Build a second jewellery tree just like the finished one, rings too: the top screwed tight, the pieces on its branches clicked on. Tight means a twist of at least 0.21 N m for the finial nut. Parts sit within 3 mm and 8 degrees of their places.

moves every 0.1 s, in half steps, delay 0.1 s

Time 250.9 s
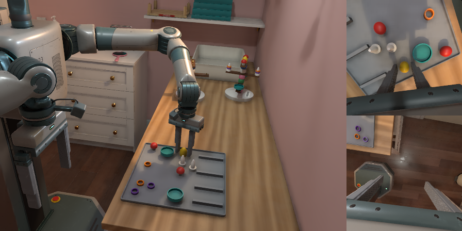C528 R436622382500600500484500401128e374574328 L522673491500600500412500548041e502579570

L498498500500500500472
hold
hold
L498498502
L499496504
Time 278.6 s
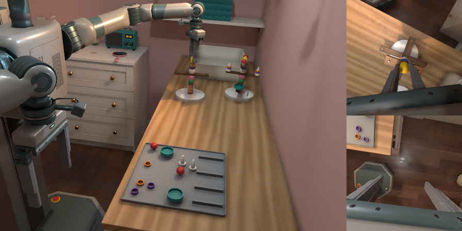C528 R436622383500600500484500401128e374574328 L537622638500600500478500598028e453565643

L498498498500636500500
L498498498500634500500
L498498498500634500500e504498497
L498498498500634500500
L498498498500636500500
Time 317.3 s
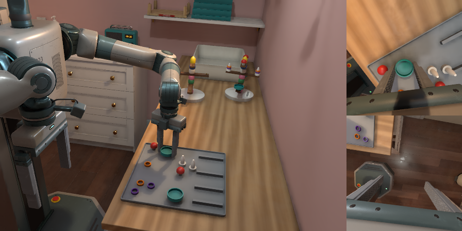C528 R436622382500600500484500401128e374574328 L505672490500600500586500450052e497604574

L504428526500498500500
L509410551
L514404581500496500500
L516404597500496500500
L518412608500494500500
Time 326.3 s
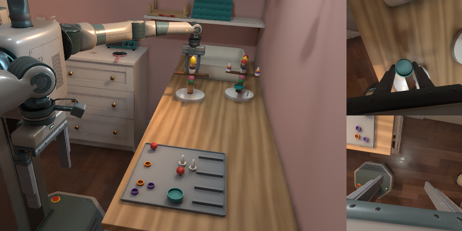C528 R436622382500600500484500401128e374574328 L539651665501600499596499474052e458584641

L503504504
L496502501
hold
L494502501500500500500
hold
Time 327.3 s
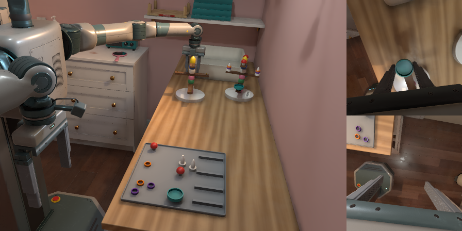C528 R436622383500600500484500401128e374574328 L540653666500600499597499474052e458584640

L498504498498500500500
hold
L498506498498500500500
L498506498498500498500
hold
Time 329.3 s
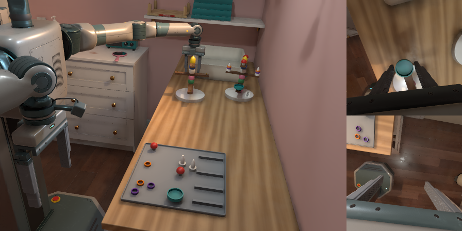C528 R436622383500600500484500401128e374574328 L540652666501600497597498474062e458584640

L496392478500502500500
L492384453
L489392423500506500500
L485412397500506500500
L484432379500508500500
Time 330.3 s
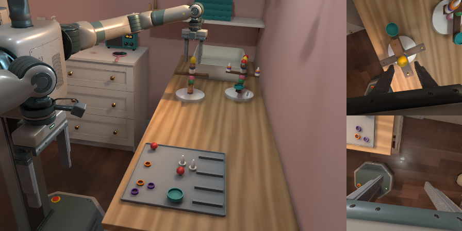C528 R436622383500600500484500401128e374574328 L536622627501600499594498466062e454576644

L480496355498508500500
L479502353498508500500
L480506355498510502500
L482510355498510502500
L482512355498510502500
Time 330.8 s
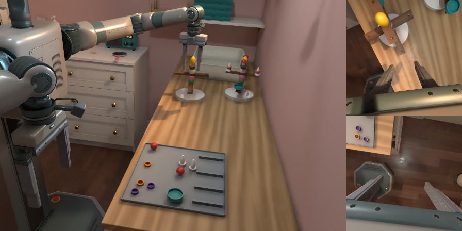C528 R436622383500600500484500401128e374574328 L532622597501600499592499460062e460576639

L482514355498510500500
L480514357498510500500
L480516359498508500500e558504446
L480518359498508500500
L482520359498508500500
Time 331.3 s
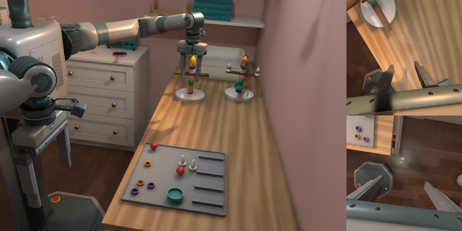C528 R436622383500600500484500401128e374573328 L528625567501600499589499454062e472578629

L483522361498510500500
L481524361500510500500
L481524361500510500500
L481524361500508500500
L483526361498508500500e559510403
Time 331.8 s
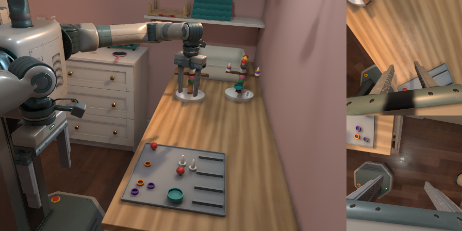C528 R436622382500600500484500401128e374573328 L525631537501600499585499448062e486580611

L483528363498508500500
L481528363498510500500
L481530363500510500500
L481530363500510500500
L483530365500508500500
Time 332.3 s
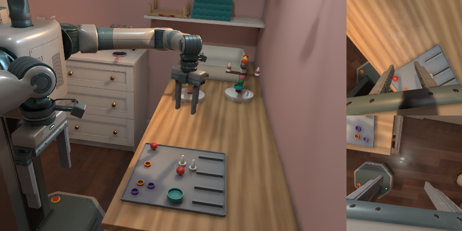C528 R436622382500600500484500401128e374573328 L522637507500600500582500443062e497583588

L483530365498508498500
L481532365498508498500
L481534365500510498500
L481534365500510500500
L481536365500508500500
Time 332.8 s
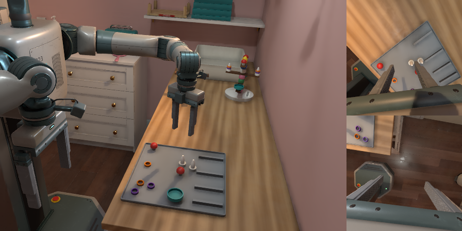C528 R436622382500600500484500401128e374573328 L518644478500600500578500437062e502586561

L484536367498508498500
L482538367498508498500
L484538367498510498500
L484540367500510498500
L484540369500508498500
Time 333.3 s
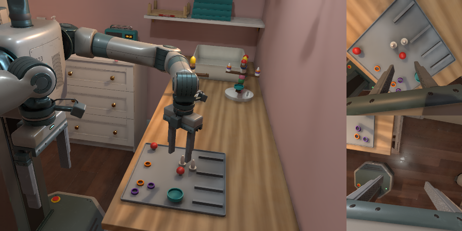C528 R436622382500600500484500401128e374573328 L515653450499600500574501433062e500590533

L483540375500508498500
L487536399498506498500
L490530427
L495518460498502498500
L497508484498502498500
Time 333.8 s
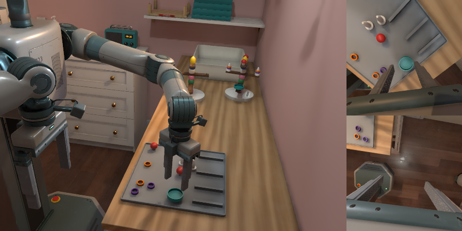C528 R436622382500600500484500401128e374573328 L512660429499600500571501430062e493593512

hold
hold
hold
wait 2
L499498504
hold
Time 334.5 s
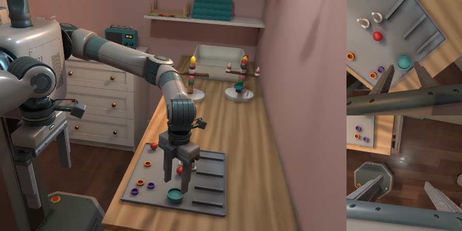C528 R436622382500600500484500401128e374573328 L512661429500600500571500429062e493593512

hold
hold
L498510502500504500500
L498522502500506500500
L498542502502508500500
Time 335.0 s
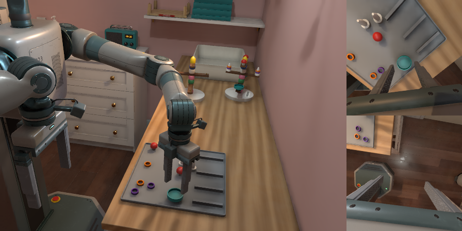C528 R436622382500600500484500401128e374573328 L513662429500600500570500428062e493594512

L498552502
L498550502500504498500
L498538502
L499522504
L499508504500500500500
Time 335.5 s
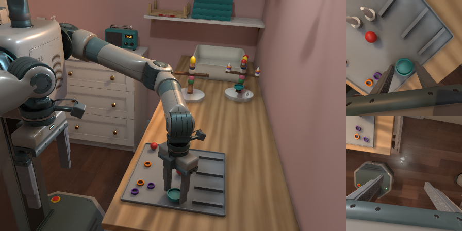C528 R436622382500600500484500401128e374573328 L513671429500600500568500426062e492598512

L498500502
L498498500500500500475
hold
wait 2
L499494506
L501482516
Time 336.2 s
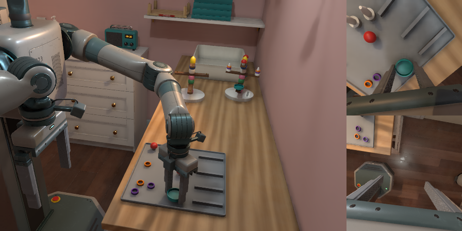C528 R436622382500600500484500401128e374573328 L513672429500600500568500426053e492599512

L502468534
L507456568
L511450600
L513450624500502502500
L512454632
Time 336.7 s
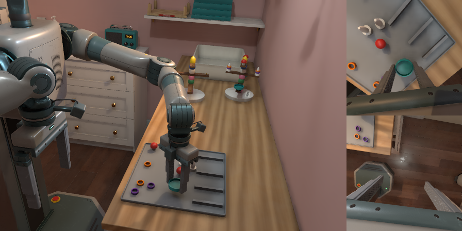C528 R436622382500600500484500401128e374573328 L514665441501600500567499426053e498595528

L513458636
L513462638502502502500
L513464638
L513466640
L515466639500502502500
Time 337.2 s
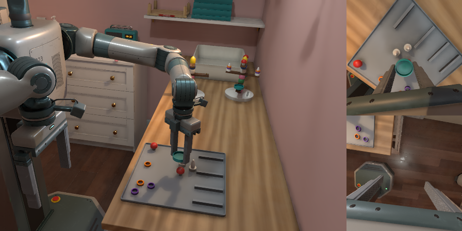C528 R436622382500600500484500401128e374573328 L517658466501600500566499425053e502592550

L515468639
L513468640500502502500
L513470640
L513470640502502500500
L515472639
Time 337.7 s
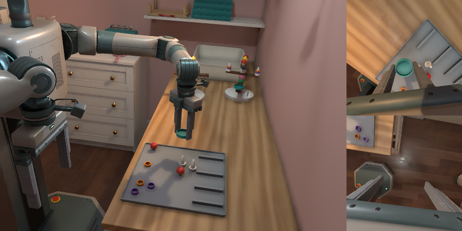C528 R436622382500600500484500401128e374573328 L521651498500600500565499424053e498587583

L515472639502502500500
L515474639500502502500
L513474640
L513474640500502502500
L513474640
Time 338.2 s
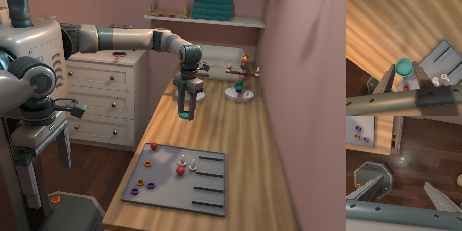C528 R436622382500600500484500401128e374573328 L524645527500600500564500423053e488584607

L515476639502502500500
L516476641
L516478641502502500500
L513478640500502500500
L513478640
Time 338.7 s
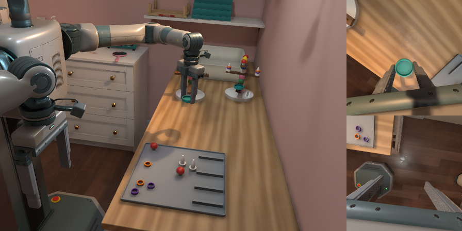C528 R436622382500600500484500401128e374573328 L528640556500600500563500422053e475582625

L513478640500502500500
L515478639
L515480639502502500500
L515482639
L515484637502502498500
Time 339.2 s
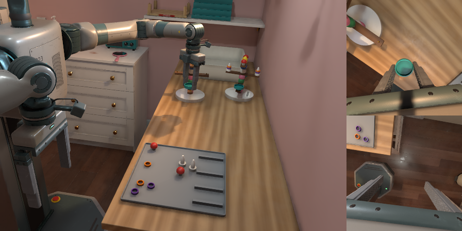C528 R436622383500600500484500401128e374573328 L531637582500600499562500422053e465581635

L512488630
L510494606e471492523
L507498578e482492513
L503500544
hold
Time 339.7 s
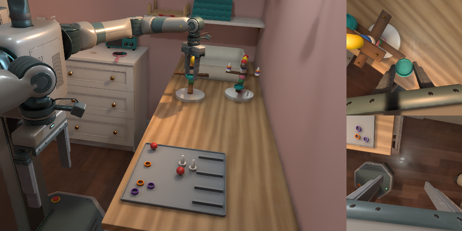C528 R436622383500600500484500401128e374573328 L534635609500600500561500421053e456579642

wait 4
L498498498
hold
hold
L497516496
L497534496
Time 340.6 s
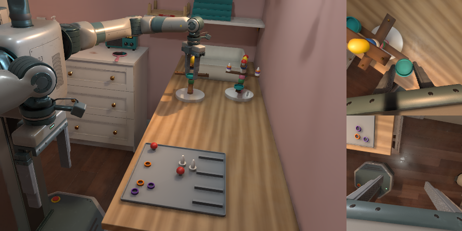C528 R436622383500600500484500401128e374573328 L534635610501600500561500421053e456579643

L497554496500502502500
L498564498
L500562498
L498556500
L498538500
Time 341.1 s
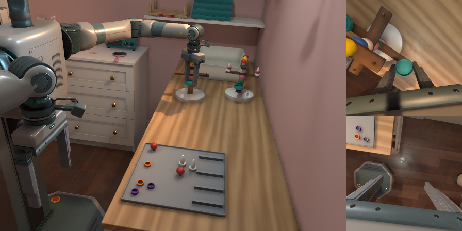C528 R436622383500600500484500401128e374573328 L534647609499600500561501420053e456583642

L498524500
L498512498
hold
hold
hold
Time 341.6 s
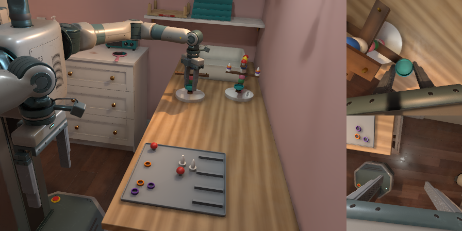C528 R436622383500600500484500401128e374573328 L534651609500600501561500421053e455584642

L498504500498500500500
L498504498
hold
L500504498
L498504498
L495504497
L496504499
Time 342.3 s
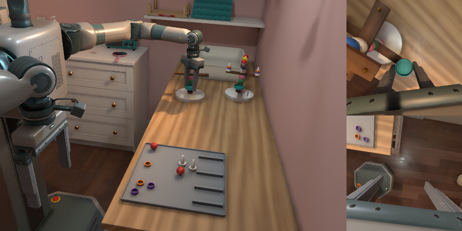C528 R436622383500600500484500401128e374573328 L534651609500600500561500421053e455584642

hold
L498504502
hold
hold
L500504500
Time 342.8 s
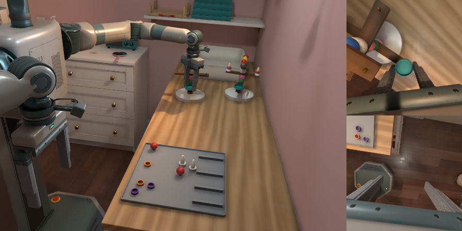C528 R436622382500600500484500401128e374573328 L534651609500600500561500420053e455584643

L502504502
hold
L502504500
L502504498
L499504496
hold
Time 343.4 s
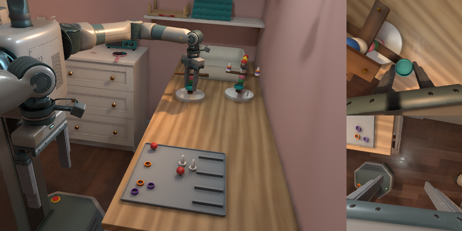C528 R436622383500600500484500401128e374573328 L534651609500600500561500421053e456584642

L497502496
L495504497
L495504495
L493504495
L491502497
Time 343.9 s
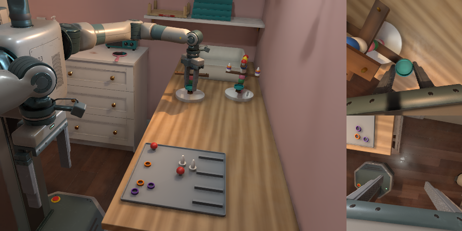C528 R436622383500600500484500401128e374573328 L534651609500600500561500421053e455584642

L492504501
L495504505
L495504507
L495504509
L498504511
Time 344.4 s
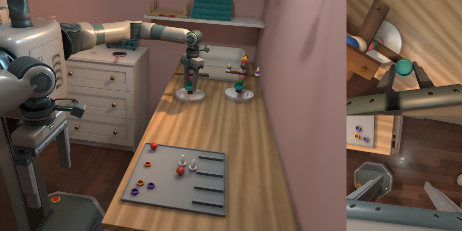C528 R436622382500600500484500401128e374573328 L533651609500600499560499420053e455584643

L498504511
L502504510
L503504508
hold
L505504503
